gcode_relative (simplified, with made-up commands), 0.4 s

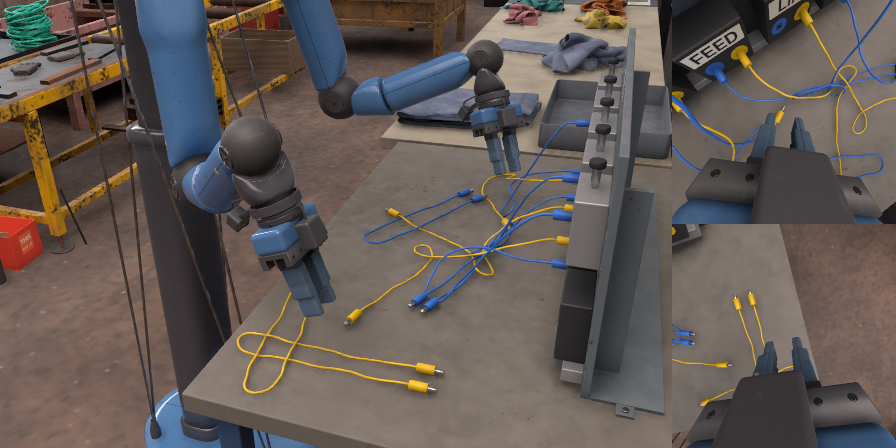R 406 -440 172, 37 -4 -93, -9 -100 1, 24. L 555 182 133, 32 -32 -89, -71 -71 0, 24. Base. Camera 732 -1136 681, -35 82 -46, 93 37 -4

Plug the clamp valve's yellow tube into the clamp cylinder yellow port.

T2 G91 G1 X-16.1 Y12.2 Z-42.0 A-1.7 B-1.9 C-15.7 S24.4
